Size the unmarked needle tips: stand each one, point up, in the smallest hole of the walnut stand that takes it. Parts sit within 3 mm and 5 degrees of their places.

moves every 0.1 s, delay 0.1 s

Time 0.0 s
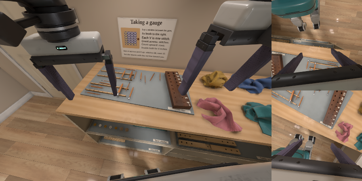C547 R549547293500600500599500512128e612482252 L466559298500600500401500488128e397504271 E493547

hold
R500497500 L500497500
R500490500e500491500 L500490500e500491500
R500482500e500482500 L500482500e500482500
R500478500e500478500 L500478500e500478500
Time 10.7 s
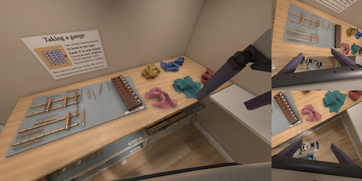C547 R564555289494599514598508482128e631503238 L397553275524590536570458558128e373521186 E493547

R500500500 B506500454
L500500499 B504499464
B503499474
L499499499 B502500485
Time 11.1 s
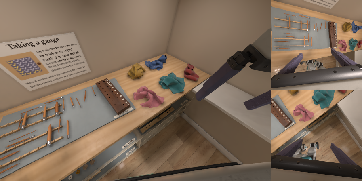C547 R564555289494599514598508482128e630503241 L397553275524590536570458558128e374521181 E493547

R499500500 L499500499
L499500499
hold
hold
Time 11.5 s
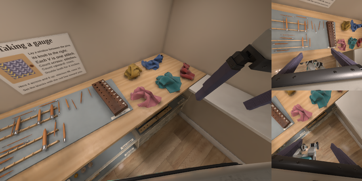C547 R563555289495599514598508482128e630503241 L397553275524590536570458558128e375521181 E493547

hold
hold
hold
B500500497
B500500485
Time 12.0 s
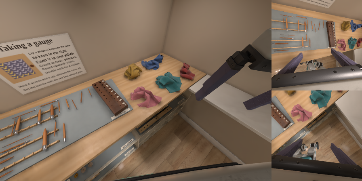C547 R563555289495599514598508482128e630503241 L397553275524590537570458558128e374521181 E493547

B500500467
R501500500 L501500501 B500500451
B500500445
B500500450
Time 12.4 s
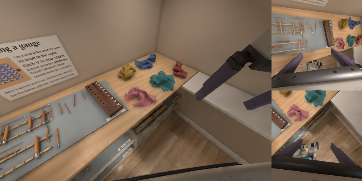C547 R564555289495599514598508482128e630503241 L397553275524590537570458558128e374521181 E493547

B500500462
B500500480
hold
R499500500 L499500499
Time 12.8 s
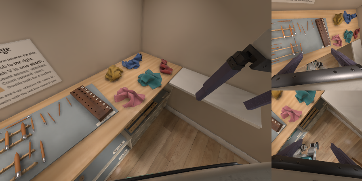C547 R564555289494599514598508483128e630503241 L397553275524590536570458558128e374521181 E493547

hold
hold
hold
E504500
E522497
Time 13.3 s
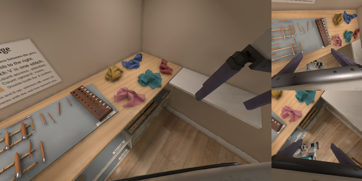C547 R563555289494599514598508482128e630503241 L397553275524590537570458558128e374521181 E493547

E553494
E587490
E614487
E628486
